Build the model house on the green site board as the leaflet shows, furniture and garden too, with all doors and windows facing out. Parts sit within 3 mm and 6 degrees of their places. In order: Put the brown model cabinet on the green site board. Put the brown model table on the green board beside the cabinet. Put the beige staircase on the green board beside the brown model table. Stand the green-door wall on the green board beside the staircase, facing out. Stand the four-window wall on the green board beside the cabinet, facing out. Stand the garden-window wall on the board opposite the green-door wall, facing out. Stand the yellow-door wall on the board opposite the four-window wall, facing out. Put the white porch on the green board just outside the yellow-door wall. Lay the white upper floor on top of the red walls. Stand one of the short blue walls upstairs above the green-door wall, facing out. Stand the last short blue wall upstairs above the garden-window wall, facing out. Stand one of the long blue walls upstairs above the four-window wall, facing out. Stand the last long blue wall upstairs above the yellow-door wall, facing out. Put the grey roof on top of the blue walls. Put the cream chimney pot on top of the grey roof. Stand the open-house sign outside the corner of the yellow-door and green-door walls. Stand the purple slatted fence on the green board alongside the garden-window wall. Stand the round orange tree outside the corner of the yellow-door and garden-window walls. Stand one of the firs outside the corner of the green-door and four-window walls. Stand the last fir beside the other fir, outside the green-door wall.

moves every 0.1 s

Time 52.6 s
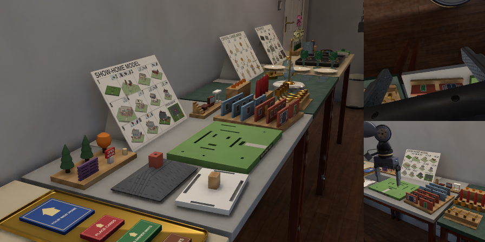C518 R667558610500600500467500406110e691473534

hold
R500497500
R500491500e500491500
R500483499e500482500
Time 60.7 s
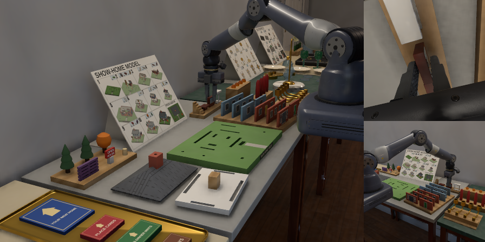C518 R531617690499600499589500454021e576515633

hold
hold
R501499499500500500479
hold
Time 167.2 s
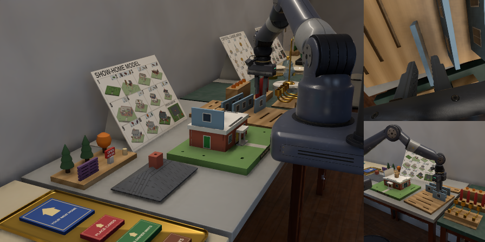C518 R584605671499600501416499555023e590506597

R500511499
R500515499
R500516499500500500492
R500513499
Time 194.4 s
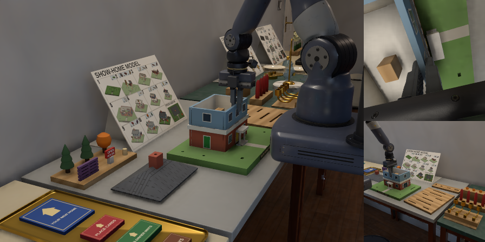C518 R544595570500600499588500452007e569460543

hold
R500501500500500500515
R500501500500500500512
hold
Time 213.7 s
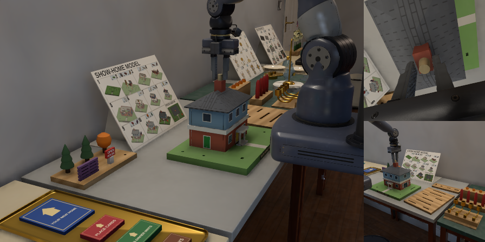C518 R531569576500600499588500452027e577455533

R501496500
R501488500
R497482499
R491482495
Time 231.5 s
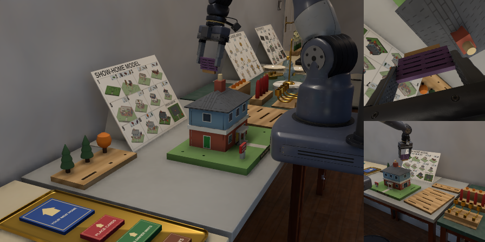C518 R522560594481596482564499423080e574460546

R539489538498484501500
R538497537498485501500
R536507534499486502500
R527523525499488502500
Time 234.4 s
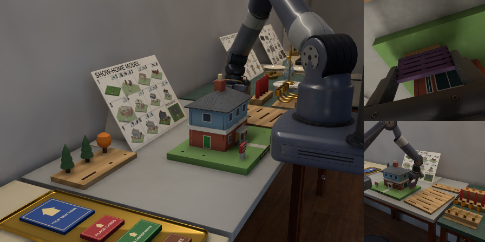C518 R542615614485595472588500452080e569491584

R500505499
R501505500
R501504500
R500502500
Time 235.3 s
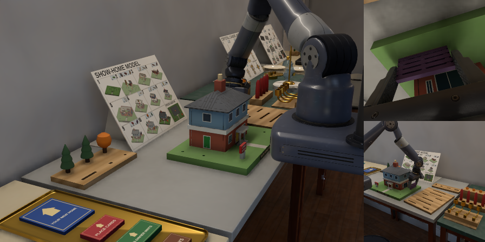C518 R542618614485595472588500452086e569493585

hold
hold
R500495500
R500486500
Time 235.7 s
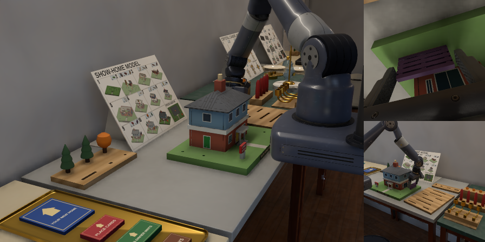C518 R542616614485595472588500452091e569493585

R501472500
R501456500
R501444500
R500439499
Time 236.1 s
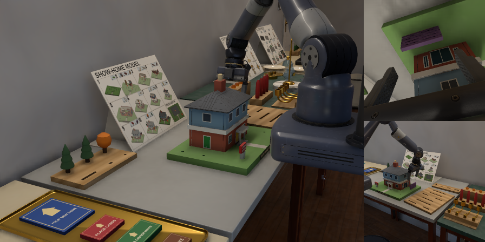C518 R543596614485595472588500452091e572482577

R494441496500501500503
R483448490
R470462481501501499492
R458477475502503498500
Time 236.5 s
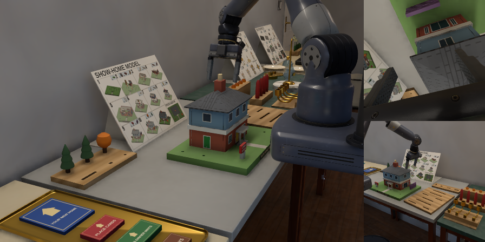C518 R533576608485595474587500451088e573471564

R450488470502504497483
R447495469503505497500
R447498469504506497492
R448500469503506497500
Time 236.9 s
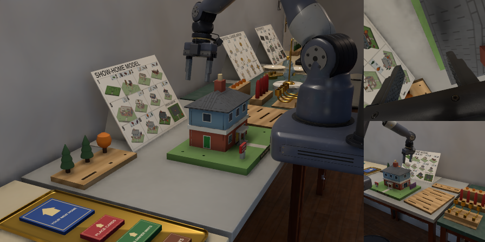C518 R510574595489597480583498444067e563469556

R447501469503506497497
R448501469504506497500
R448501468504506498500
R449500469503505498500
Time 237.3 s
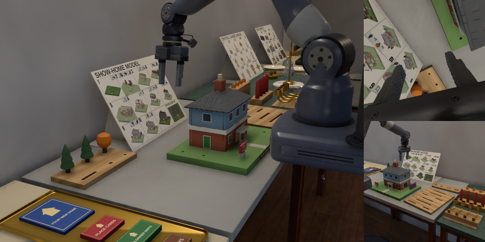C518 R486575582492599486577497436064e550472549

R449500470503505498500
R448501470504506498500
R448501469504506498500
R448500468504506498500
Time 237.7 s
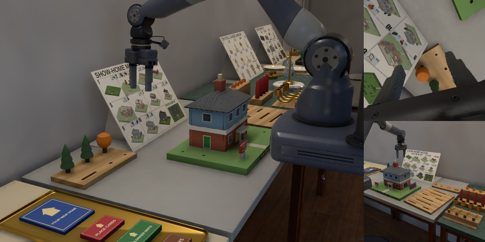C518 R463575569496600492571497430064e537480542

R449503469504506498500
R448507469504506498500
R453517472503505498500
R462528477502503499500
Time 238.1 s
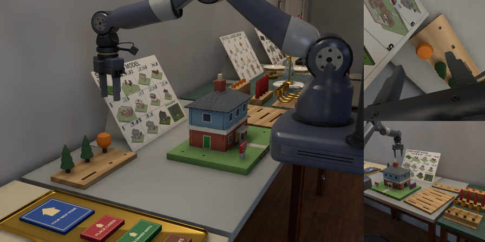C518 R441581556500600498565498424064e521496536

R475540485502502500500
R488548493
R497544498500501501500
R501533500
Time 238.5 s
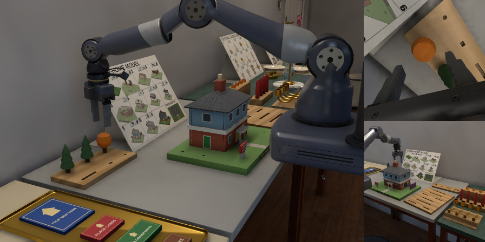C518 R435600553500600499563499423064e513512534

R502517501
R502506501
hold
hold
hold
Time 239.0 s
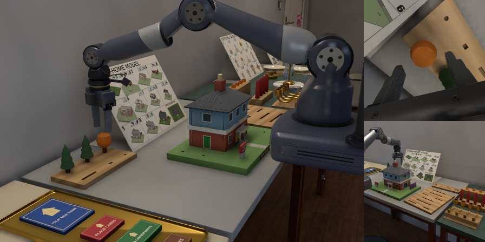C518 R436603553499600499563500423064e512514534

hold
R501499501
hold
R502499501
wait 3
R501509500
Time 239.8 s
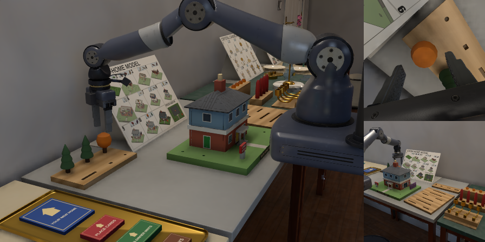C518 R436603553499600499564500423064e513514534

R501519500
R501526500
R501525501500500500492
R501520501
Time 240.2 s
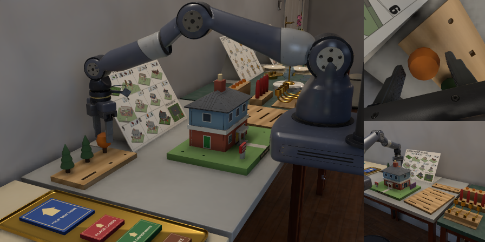C518 R436613553500600499564500423061e511520535

R501513500
R501505500
hold
hold
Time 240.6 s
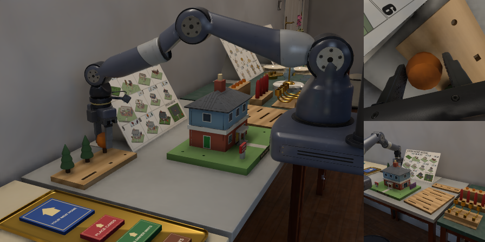C518 R436617553500600499563499423056e510523535

R501499500500500500460
R501499500500500500460
R501499500500500500460
R501499500500500500490
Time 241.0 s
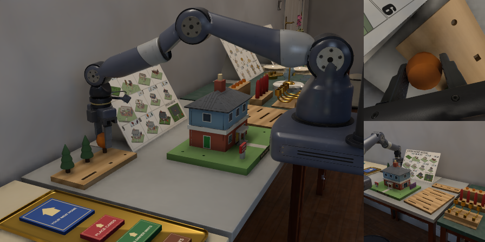C518 R436617553500600499563499423048e510523535

R501499500500500500490
R501499500500500501490
hold
hold
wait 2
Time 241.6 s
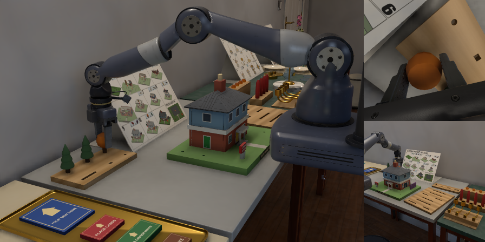C518 R436617553499600499563500423048e510522535

R502494501
R502488501
R501476500
R500465500
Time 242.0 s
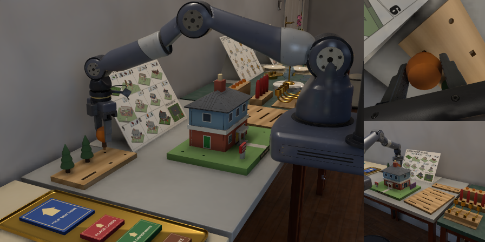C518 R436610553499600499563500423048e511519535

R501451500
R502441501
R503438501
R506440501
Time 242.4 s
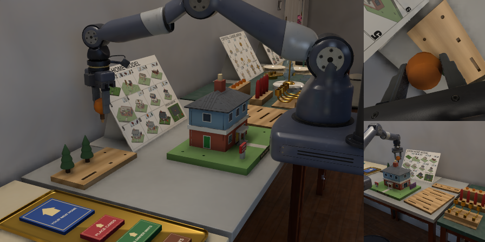C518 R436585553499600499564500423048e515506534

R519448501500502499500
R535459501500504499500
R549472500500506500500
R557483500500508500500
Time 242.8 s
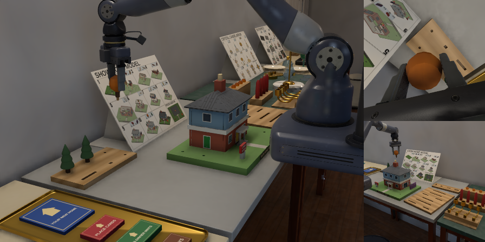C518 R453570553499600500558500418048e527486532

R561491500500510500500
R561496500499512499500
R560499500499513499500
R560499500500513499500
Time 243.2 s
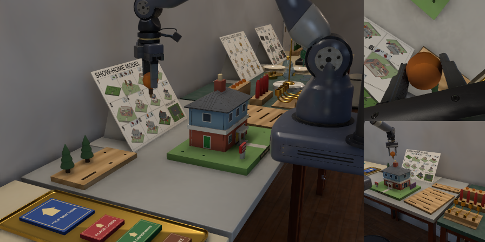C518 R475568553499600499544500410048e546468530

R560498500500513499500
R560498500500514500500
R560499501500514500500
R560499502500513499500
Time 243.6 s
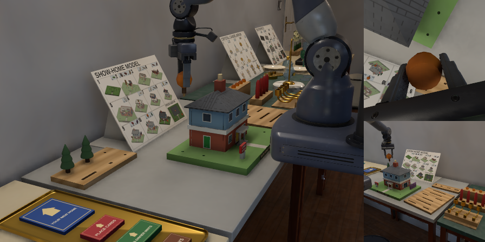C518 R504568553498600500523500403048e564458527

R560499504500513499500
R560499506500514499500
R559499509500514499500
R557498512500513500500
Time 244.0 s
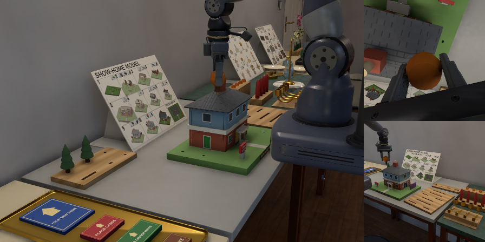C518 R530568555499600500502500400048e581453523

R556499516500513499500
R556499521500514499500
R552499527501513499500
R548499534501513499500
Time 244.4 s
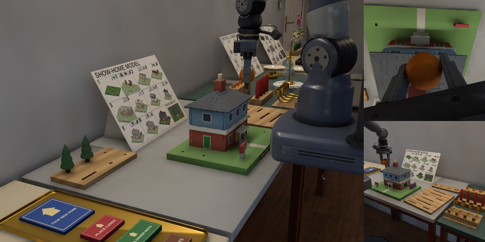C518 R554568565498600500482500402048e593451518

R541499543500513499500
R534501548500513499500
R530506552501513499500
R526513551501512499500
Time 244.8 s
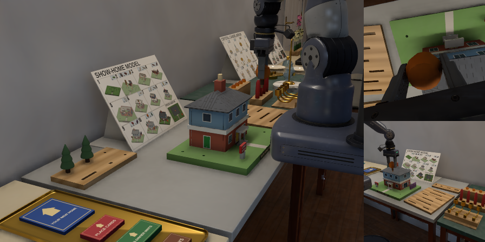C518 R569570584498600500462499407048e591452526

R521527542501510499500
R515540530501507499500
R507551517501505500500
R501559507500504500500
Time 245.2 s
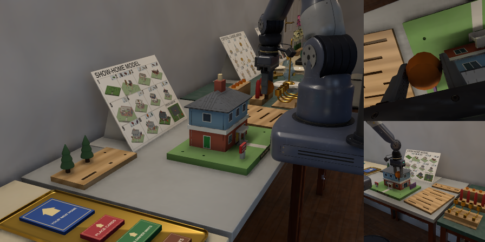C518 R574588595499600500453499412048e587458547

R499559501
R499556500
R500541500
R500525500
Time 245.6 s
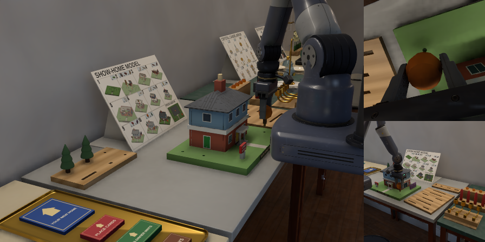C518 R574609595499600500452499412048e582470568

R500511500
hold
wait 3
R500500499
R499500499
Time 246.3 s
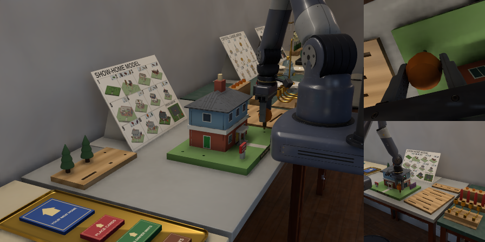C518 R574611595499600500452500412048e581472570

hold
hold
hold
R500501500
R500503500
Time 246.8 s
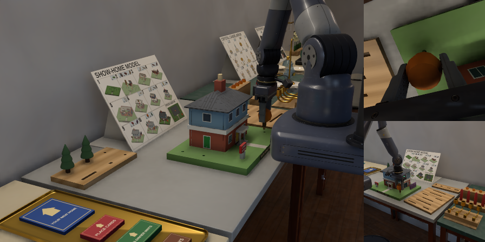C518 R573611595499600500452500412048e581473570

R500505499
R501506499
R501505499
R500505500
